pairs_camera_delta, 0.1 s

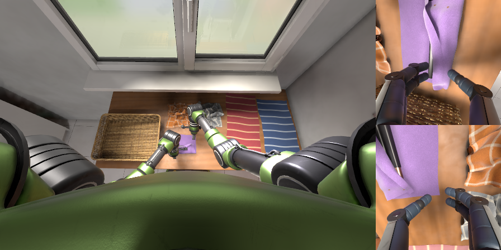R 40 60 1018, 0 36 93, 0 -93 36, 26, tips 0 -22 145, 12 21 147, -12 21 146. L -87 169 978, -1 13 99, 0 99 -13, 36, tips 0 27 145, 12 -26 147, -12 -26 146. Base. Head 0 69. Camera 1027, 0 -36 -93

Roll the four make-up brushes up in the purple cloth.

R: position x=+0 y=-2 z=+2 rotation rx=+0.1 ry=+0.0 rz=+0.0 grip=+1 thumb thumb_x=+0 thumb_y=+0 thumb_z=+0 index index_x=+0 index_y=+0 index_z=+0 middle middle_x=+0 middle_y=+0 middle_z=+0 | L: position x=+1 y=+0 z=+2 rotation rx=-0.1 ry=+0.2 rz=+0.0 thumb thumb_x=+0 thumb_y=+0 thumb_z=+0 index index_x=+0 index_y=+0 index_z=+0 middle middle_x=+0 middle_y=+0 middle_z=+0 | base forward=+0 left=+0 turn_left=+0.0
